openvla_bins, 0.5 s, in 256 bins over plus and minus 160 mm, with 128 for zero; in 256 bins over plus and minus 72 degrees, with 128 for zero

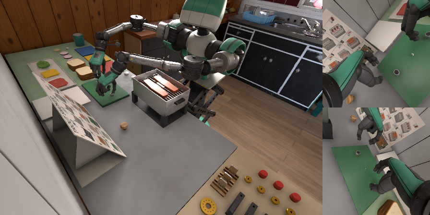R -365 -200 1041, -7 75 65, -21 63 -75, 42, tips 15 19 124, 24 75 125, 6 75 125, -10 40 66, -21 39 60. L -292 -83 930, -6 76 65, 92 -22 33, 42, tips 15 -19 124, 23 -75 125, 6 -76 125, -10 -40 66, -22 -39 60. Base. Camera 638, 7 -76 -65

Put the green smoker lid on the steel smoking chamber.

128 128 128 128 128 128 111 128 128 128 128 128 128 128 128 128 128 128 128 128 128 128 128 128 128 128 128 128 110 128 128 128 128 128 128 128 128 128 128 128 128 128 128 128 114 168 114
